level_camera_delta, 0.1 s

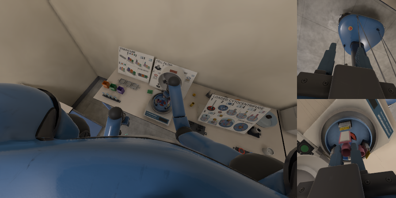R 160 722 386, 1 100 0, -80 1 -61, 20. L -176 734 182, 0 100 0, 99 0 -14, 44. Base. Camera 954, 0 88 47, 100 0 0

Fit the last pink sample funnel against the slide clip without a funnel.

R499517501500500500494 L500500500 B500500500
